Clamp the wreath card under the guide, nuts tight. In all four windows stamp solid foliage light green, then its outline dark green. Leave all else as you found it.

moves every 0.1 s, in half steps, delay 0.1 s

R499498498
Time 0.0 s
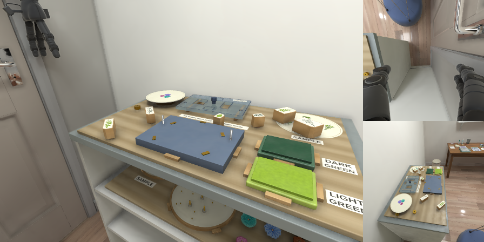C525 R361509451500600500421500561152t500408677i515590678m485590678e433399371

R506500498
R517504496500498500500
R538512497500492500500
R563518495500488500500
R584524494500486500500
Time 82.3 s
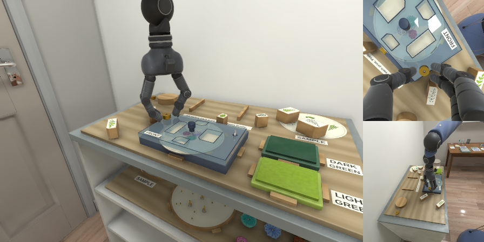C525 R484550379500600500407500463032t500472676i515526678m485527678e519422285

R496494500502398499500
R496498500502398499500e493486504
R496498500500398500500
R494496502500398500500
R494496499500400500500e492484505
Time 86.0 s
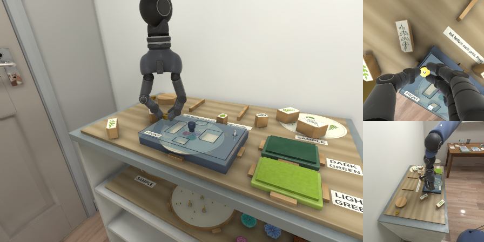C525 R483551378500600500600500495010t500483675i515516677m485516677e517418286

R498496501500600500500
R500498500500598500500e508520495
R500498500500598500500
R500496500500600500500
R500498500500598500500e508520495
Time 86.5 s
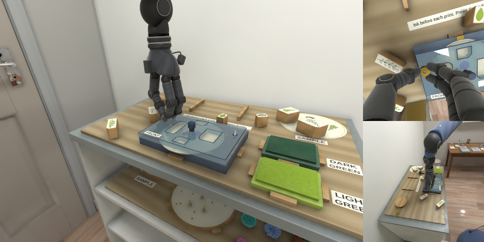C525 R484551379500600500558500419010t500483675i515516677m485516677e519423285

R499498498500598500500
R499496498500598500500
R499498498500598500500e509520492
R499498498500600500500
R499496498500600500500
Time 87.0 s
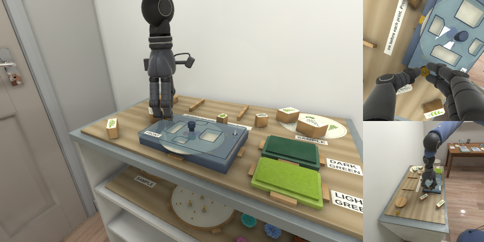C525 R484551379500600501474501404010t500483675i515516677m485516677e521427284

R498498497500598500500e505518497
R498498497500598500500
R496498498500598500500
R496498498500600500500e505516497
R496498498500598500500
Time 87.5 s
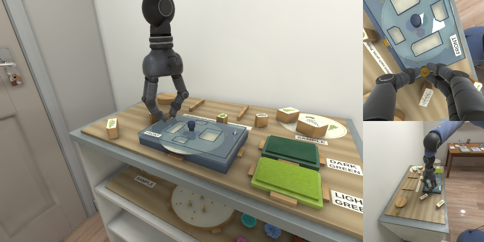C525 R485551378500600501408500460010t500483675i515516677m485516677e522432282

R496498498499598498500
R497498499500592500500e503510498
R497498499500576500500e496482500
R497498499500562500500e494480502
R496498500500554500500
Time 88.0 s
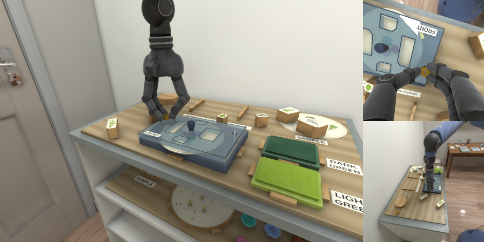C525 R485551378500600501408500540010t500483675i515516677m485516677e523432282

R496496500500552500500
R496498500500552500500
R496498500500552500500e502508499
R496496500500552500500
R496496500500552500500
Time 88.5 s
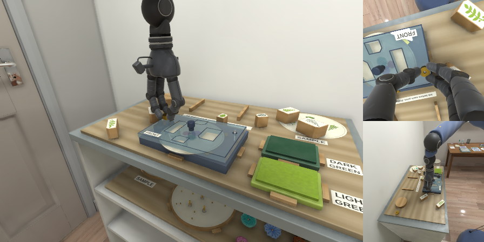C525 R485551377500600500438500578010t500483675i515516677m485516677e523432282

R496498500500552500500e500496500
R496496500500552500500e492472503
R496496500499552498500
R496496500500552500500
R496496500500552500500e504510495
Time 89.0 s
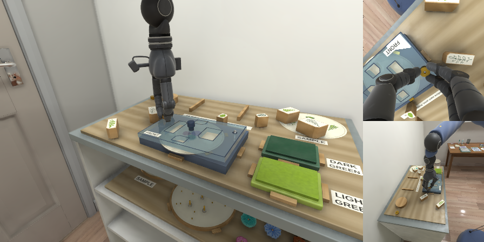C525 R484551377500600500480500598010t500483675i515516677m485516677e522429283

R496496500500552500500
R496496500500552500500
R496496500500552500500
R496496500500552500500e503508501
R497496502500552500500
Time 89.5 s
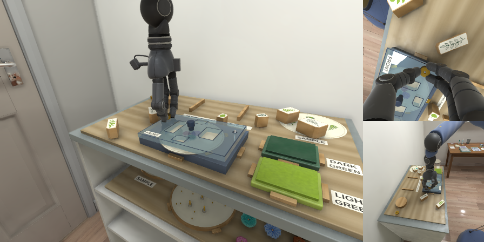C525 R484551377500600501531499595010t500483675i515516677m485516677e523432282

R497496502500552500500
R497496499500546500500
R497498499500492500500i500483492m500478490e502504496
hold
hold
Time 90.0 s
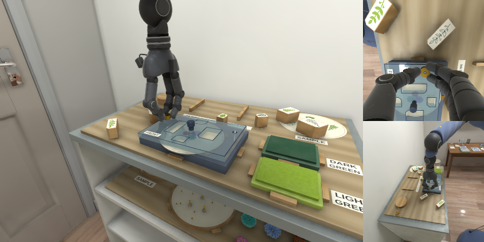C525 R483551378500600501554499584011t500483675i515514676m485518677e523433282

hold
hold
R500496500500502500500
R500496500500508500500
R498498501500516500500
R498498501500522500500
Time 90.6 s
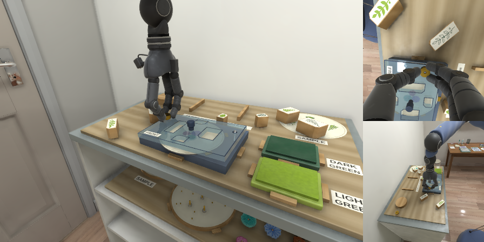C525 R484551378500600501552499585010t500483675i515514676m485518677e523433282

R498498501500522500500
R500498500500516500500
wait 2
R499496498t500520491i500488495m500481493
Rt500507497i500496498m500493498
Rt500499500i500501500m500501500
R499494498t500498500i500502500m500502500
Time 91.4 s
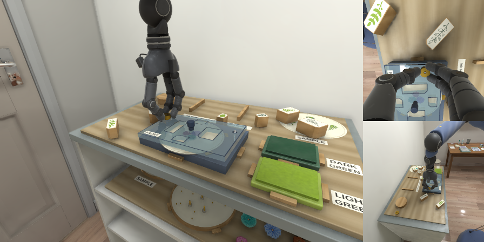C525 R483551378500600501561499579012t500482675i515514676m485519677e523434282

Rt500497500i500503500m500503500
R499492498t500497500i500504500m500503500
R499482498t500492500i500511500m500506500
R498472501500498500500t500494501i500513501e490466499
R494466513500488500500t500495501i500510501e481448512
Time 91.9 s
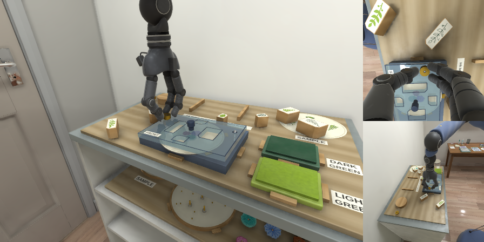C525 R484549378500600501562499578023t500476675i515520677m485524678e523433281

R489464531500474500500i500504501e480454527
R481480552500452500500i500500501e480476551
R480496570500436500500e477486572
R476506584500422500500i500499500e471490588
R473504595500414500500e468496594
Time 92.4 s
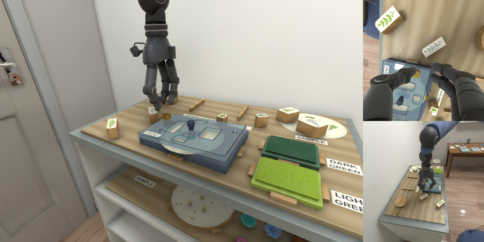C525 R481544388499600500535500594033t500472676i515528678m485527678e518423292

R470504598502408499500e466508595
R470504598502408499500e462506593
R470504595502410499500e455498593
R471504599502408499500e448490593
R470504598503408501500e442490592
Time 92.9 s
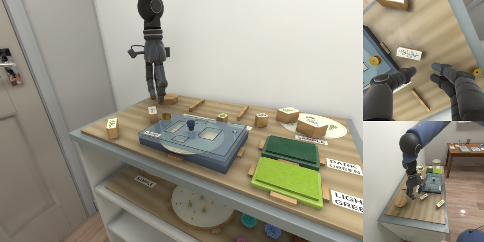C525 R475546413499600499456501590033t500472676i515528678m485527678e507421317

R472506597503408501500e438492589
R472504597502410499500e435494587
R472504594502412499500e431494585
R474502586502420499500e433494574
R477502576503428501500
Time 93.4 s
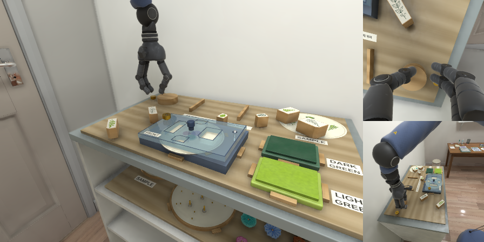C525 R468548439499600498404500529033t500472676i515528678m485527678e490418341

R481502562503440501500e457514551
R486504549502454499500
R491510530503472498500
R493514514502486499500
hold
